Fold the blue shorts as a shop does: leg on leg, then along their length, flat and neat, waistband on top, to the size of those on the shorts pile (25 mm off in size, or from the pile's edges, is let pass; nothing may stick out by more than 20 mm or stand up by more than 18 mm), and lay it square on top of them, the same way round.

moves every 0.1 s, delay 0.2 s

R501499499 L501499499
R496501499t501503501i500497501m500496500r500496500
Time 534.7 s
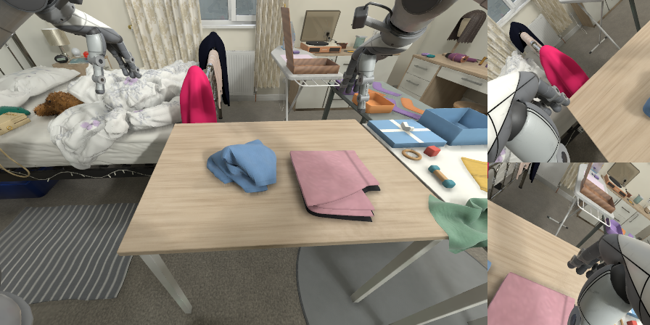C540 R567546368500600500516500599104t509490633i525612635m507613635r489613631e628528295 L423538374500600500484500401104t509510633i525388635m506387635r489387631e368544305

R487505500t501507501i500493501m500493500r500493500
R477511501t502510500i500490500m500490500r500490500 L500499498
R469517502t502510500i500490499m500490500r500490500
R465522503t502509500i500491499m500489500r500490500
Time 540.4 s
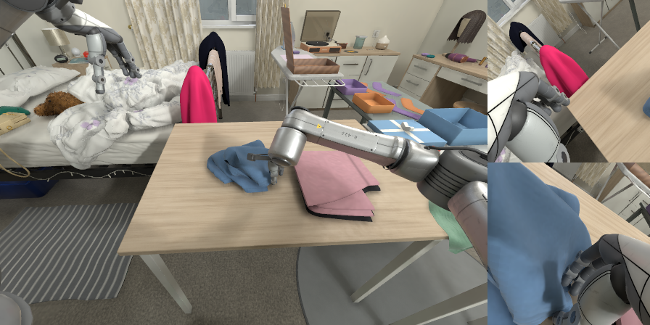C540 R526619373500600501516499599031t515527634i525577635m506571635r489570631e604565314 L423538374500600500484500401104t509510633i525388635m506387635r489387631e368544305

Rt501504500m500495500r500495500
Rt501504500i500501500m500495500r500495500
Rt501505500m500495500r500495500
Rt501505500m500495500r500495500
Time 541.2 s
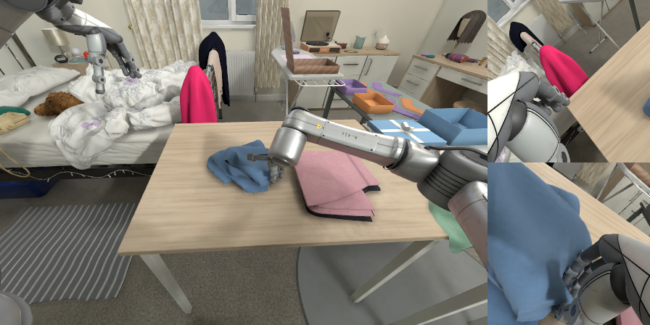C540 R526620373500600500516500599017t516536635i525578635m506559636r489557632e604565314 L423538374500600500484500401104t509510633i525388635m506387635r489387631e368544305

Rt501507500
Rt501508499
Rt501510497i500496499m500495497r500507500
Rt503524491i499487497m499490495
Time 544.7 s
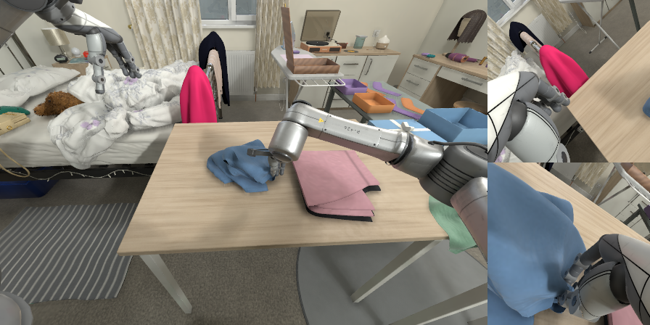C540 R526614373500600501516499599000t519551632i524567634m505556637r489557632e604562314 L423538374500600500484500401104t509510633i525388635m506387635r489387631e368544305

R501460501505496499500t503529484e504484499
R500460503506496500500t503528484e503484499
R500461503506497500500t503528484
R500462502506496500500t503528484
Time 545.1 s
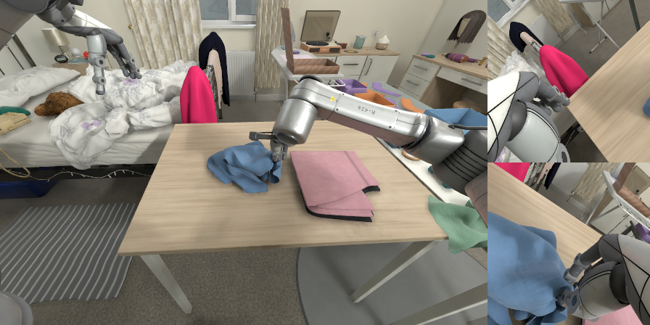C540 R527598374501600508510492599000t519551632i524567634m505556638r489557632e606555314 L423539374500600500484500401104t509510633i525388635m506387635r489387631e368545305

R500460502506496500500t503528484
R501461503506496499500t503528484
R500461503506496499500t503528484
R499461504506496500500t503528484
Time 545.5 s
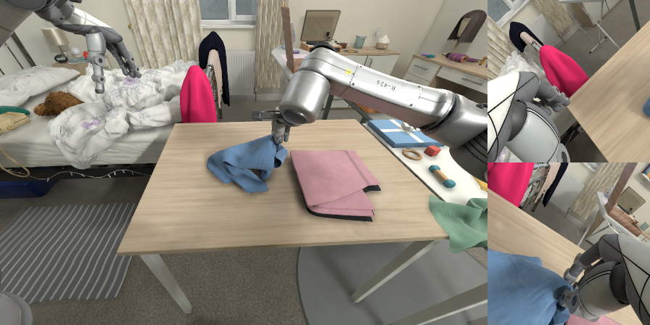C540 R526581376500599517505483598000t519551632i524567634m505556638r489557632e608545313 L423538374500600500484500401104t509510633i525388635m506387635r489387631e368544305

R500465503505497500500t503528484
R500472502504497500500t503528484
R500483501t503528484e500498500
Rt503528484
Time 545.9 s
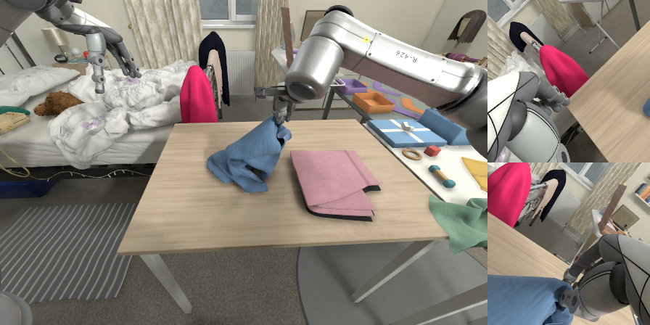C540 R526566378500597524500476597000t519551632i524567634m505556638r489557632e608537312 L423538374500600500484500401104t509510633i525388635m506387635r489387631e368544305

R501498499501500500500t503528484
Rt503528484
Rt503528484
Rt503528484
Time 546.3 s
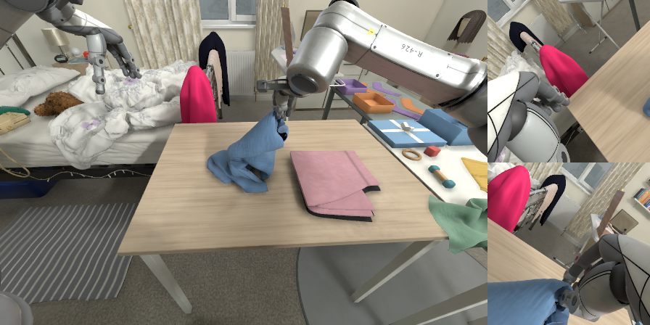C540 R526563379500597526498474597000t519551632i524567634m505556638r489557632e608536312 L423538374500600500484500401104t509510633i525388635m506387635r489387631e368544305

Rt503528484
Rt503528484
Rt503528484
Rt503528484
Rt503528484
Rt503528484
Rt503528484
Rt503528484
Rt503528484
Rt503528484
Rt503528484
Rt503528484
R500498499t503528484
R498491502503499501500t503528484
R496483505506498501500t503528484
R493472508510497501500t503528484
R490465510512496502500t503528484
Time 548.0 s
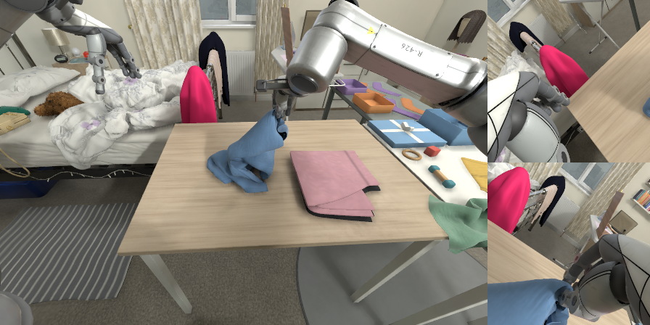C540 R525563379500596526498474596000t519551632i524567634m505556638r489557632e608535312 L423538374500600500484500401104t509510633i525388635m506387635r489387631e368544305

R489461512513495502500t503528484
R489461512514495502500t503528484
R489461512514495502500t503528484
R488461512514495503500t503528484
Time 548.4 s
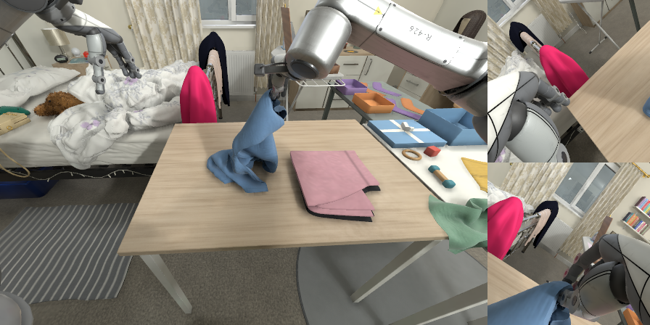C540 R521549385496591542494458591000t519551632i524567634m505556638r489557632e606531312 L423538374500600500484500401104t509510633i525388635m506387635r489387631e368544305

R489461512514495503500t503528484e494499503
R489462513515495502500t503528484
R489462513515495502500t503528484
R489461512514495503500t503528484
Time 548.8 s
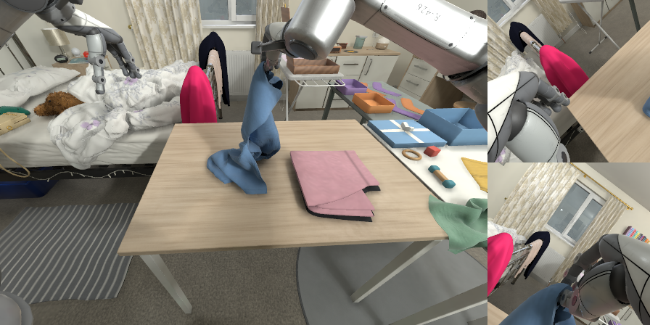C540 R515532391489581558489441580000t519551632i524567634m505556638r489557632e604528312 L423538374500600500484500401104t509510633i525388635m506387635r489387631e368544305

R489461512514494503500t503528484
R490463512514495502500t503528484
R492470510512496502500t503528484
R495477506509497502500t503528484
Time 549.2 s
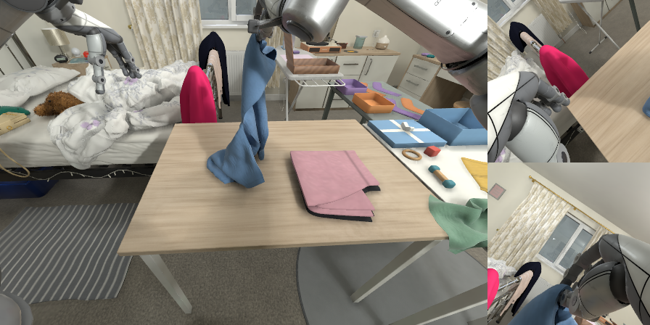C540 R510516398482567572486426566000t519551632i524567634m505556638r489557632e601525313 L423538374500600500484500401104t509510633i525388635m506387635r489387631e368544305

R498487502t503528484
Rt503528484
R501499498501500500500t503528484
R501499498t503528484
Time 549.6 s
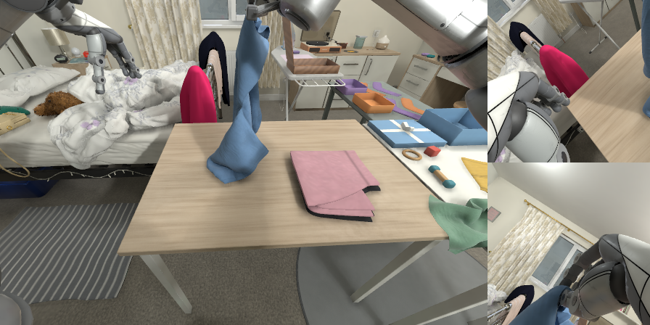C540 R507506402478558579484418556000t519551632i524567634m505556638r489557632e599524314 L423538374500600500484500401104t509510633i525388635m506387635r489387631e368544305

Rt503528484
Rt503528484
Rt503528484
Rt503528484
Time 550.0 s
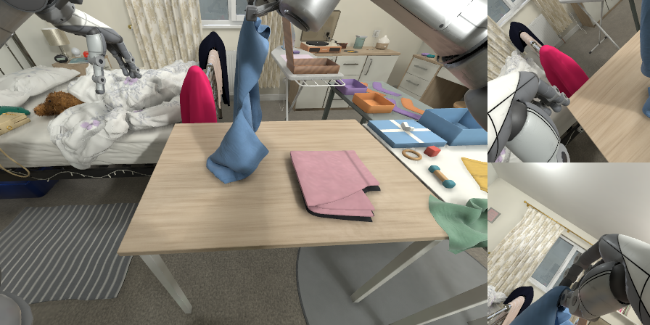C540 R507506402478557579484418555000t519551632i524567634m505556638r489557632e599524314 L424538374500600500484500401104t509510633i525388635m506387635r489387631e368544305

Rt503528484
Rt503528484
Rt503528484
Rt503528484
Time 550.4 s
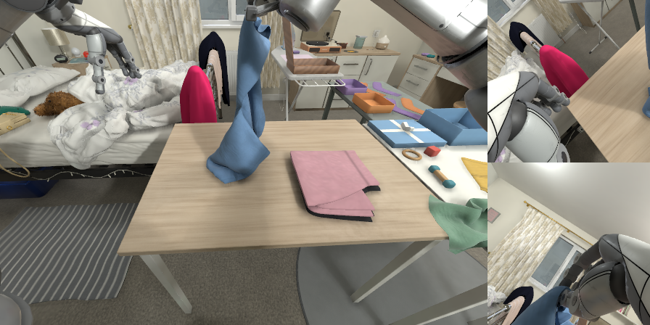C540 R507506402478557579484418555000t519551632i524567634m505556638r489557632e599524314 L423538374500600500484500401104t509510633i525388635m506387635r489387631e368544305

Rt503528484
Rt503528484
Rt503528484
Rt503528484
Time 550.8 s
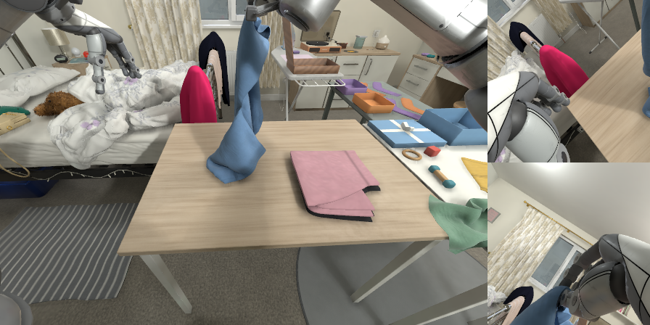C540 R507506402478557579484418555000t519551632i524567634m505556638r489557632e599524314 L423538374500600500484500401104t509510633i525388635m506387635r489387631e368544305

Rt503528484
Rt503528484
Rt503528484
Rt503528484
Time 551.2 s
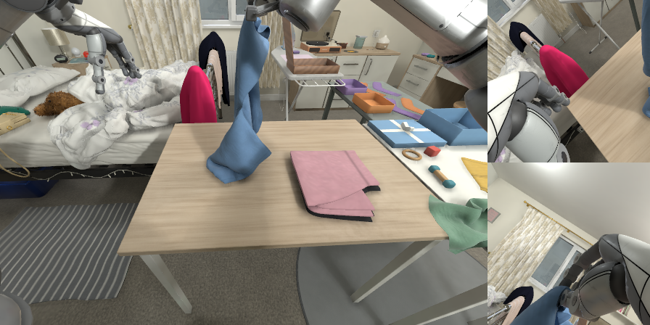C540 R507506402478557579484418555000t519551632i524567634m505556638r489557632e599524314 L423538374500600500484500401104t509510633i525388635m506387635r489387631e368544305

Rt503528484
Rt503528484
Rt503528484
Rt503528484
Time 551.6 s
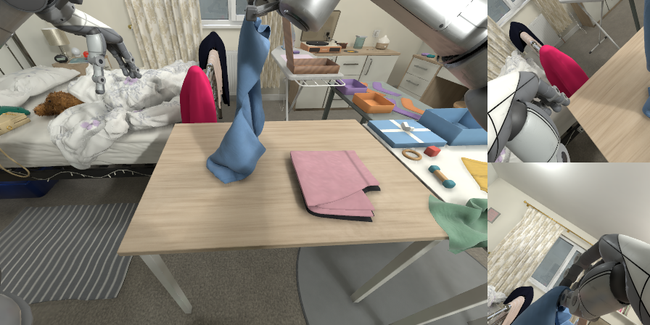C540 R507506402478557579484418555000t519551632i524567634m505556638r489557632e599524314 L423538374500600500484500401104t509510633i525388635m506387635r489387631e368544305

Rt503528484
Rt503528484
Rt503528484
Rt503528484
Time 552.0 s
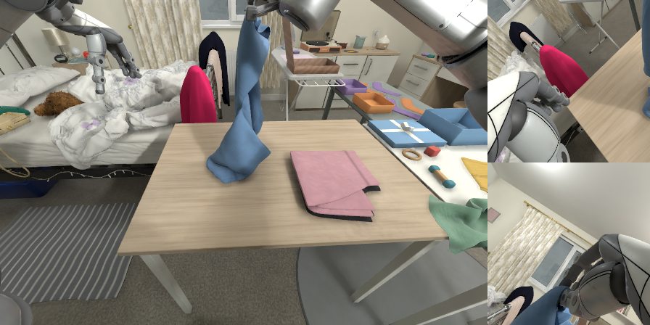C540 R507506402478557579484418555000t519551632i524567634m505556638r489557632e599524314 L423538374500600500484500401104t509510633i525388635m506387635r489387631e368544305

Rt503528484
Rt503528484
Rt503528484
Rt503528484
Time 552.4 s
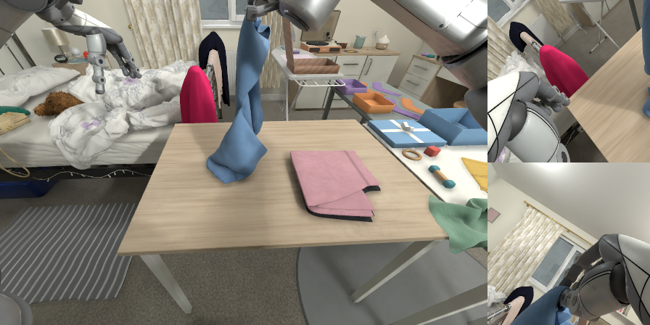C540 R507506402478557579484418555000t519551632i524567634m505556638r489557632e599524314 L423538374500600500484500401104t509510633i525388635m506387635r489387631e368544305

Rt503528484
Rt503528484
Rt503528484
Rt503528484
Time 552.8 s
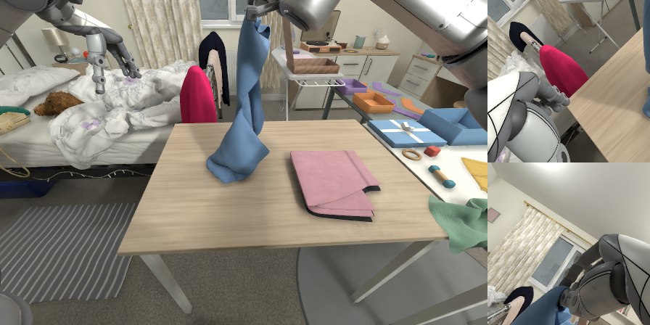C540 R507506402478557579484418555000t519551632i524567634m505556638r489557632e599524314 L423538374500600500484500401104t509510633i525388635m506387635r489387631e368544305

Rt503528484
Rt503528484
Rt503528484
Rt503528484
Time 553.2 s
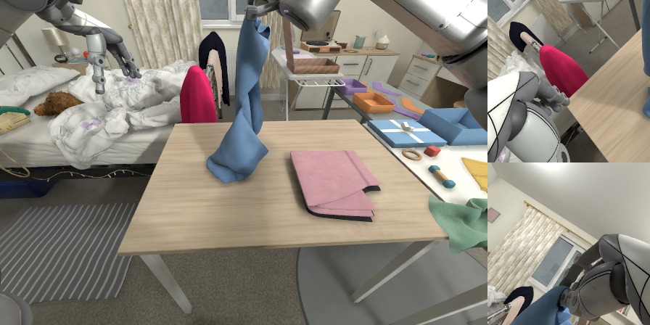C540 R507506402478557579484418555000t519551632i524567634m505556638r489557632e599524314 L423538374500600500484500401104t509510633i525388635m506387635r489387631e368544305

Rt503528484
Rt503528484
Rt503528484
Rt503528484
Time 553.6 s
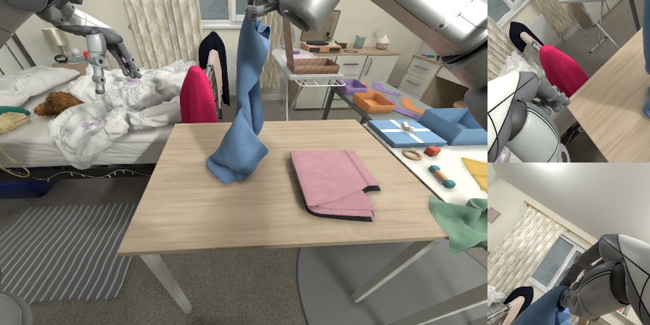C540 R507506402478557579484418555000t519551632i524567634m505556638r489557632e599524314 L423538374500600500484500401104t509510633i525388635m506387635r489387631e368544305

Rt503528484
Rt503528484
Rt503528484
Rt503528484
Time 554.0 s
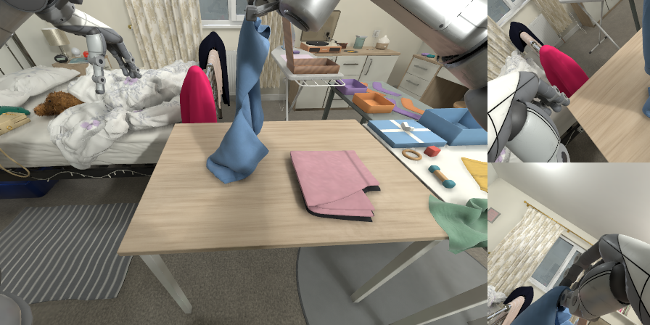C540 R507506402478557579484418555000t519551632i524567634m505556638r489557632e599524314 L423538374500600500484500401104t509510633i525388635m506387635r489387631e368544305

Rt503528484 Lt500499500i500501500m500501500r500501500
Rt503528484 L506502498t501496501i500504501m500504500r500504500e500499500
Rt503528484 L514508496501499500500t501493500i500507500m500508500r500508500e499496498
Rt503528484 L524515495t501491500i500509500m500510500r500510500e501499501
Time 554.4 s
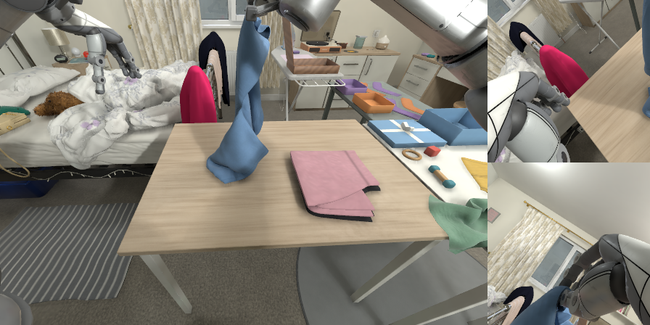C540 R507506402478557579484418555000t519551632i524567634m505556638r489557632e599524314 L423538374500600500484500401104t509510633i525388635m506388635r489387631e368544305

Rt503528484 L533522494502499500500t502490500i500510500m500510500r500510500
Rt503528484 L537527493502499500500t502490500i500510500m500510500r500510500
Rt503528484 L537529494502499499500t502490500i500510500m500511500r500510500
Rt503528484 L536530494501498499500t502490500i500510500m500511500r500511500
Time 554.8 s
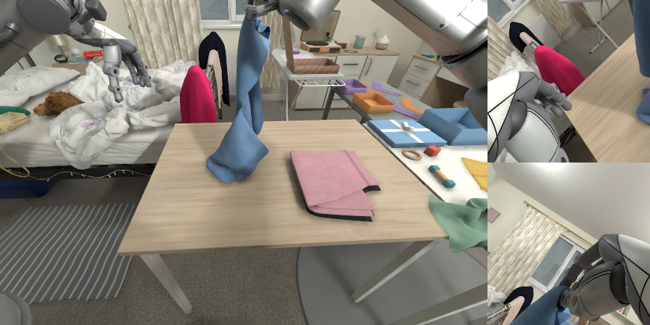C540 R507506402478557579484418555000t519551632i524567634m505556638r489557632e599524314 L432544373500600501486501401084t510499634i525399635m506399635r489398631e368544305

Rt503528484 L535531494501498500500t500498500i500501500m500501500r500506500
Rt503528484 L534531495502499500500t501488500i500506500m500503500r500505500
Rt503528484 L533532496502499500500t500499500i500502500r500501500
Rt503528484 L532534496502499499500t500497500i500505500m500505500r500502500
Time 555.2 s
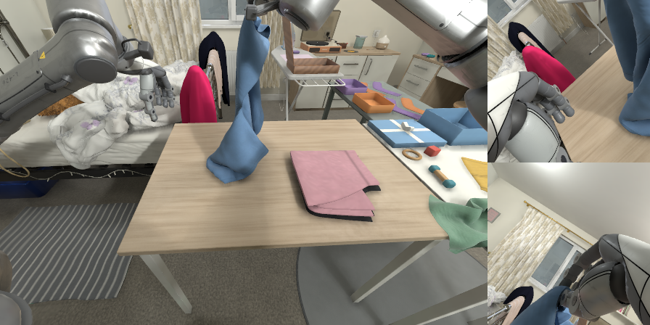C540 R507506402478557579484418555000t519551632i524567634m505556638r489557632e599524314 L447557371500600503488503401062t512488634i525410636m506410635r489411631e373551312

Rt503528484 L531534496502498499500t500492499i500506499
Rt503528484 L530535496t500501500i500501500m500501500r500501500
Rt503528484 L530536497501499500500t500501500i500499500m500501500r500501500
Rt503528484 L529537498502498500500
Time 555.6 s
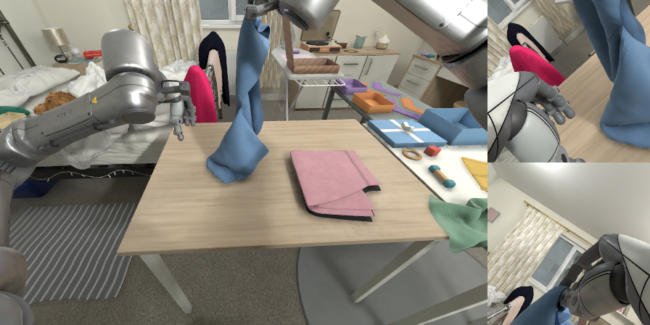C540 R507506402478557579484418555000t519551632i524567634m505556638r489557632e599524314 L460572370501600506490506401052t513483634i525415635m506413635r489413631e380560318

Rt503528484 L528537498502497500500t500501500
Rt503528484 L526538498501496500500
Rt503528484 L524539499501495500500
Rt503528484 L520534500500495500500
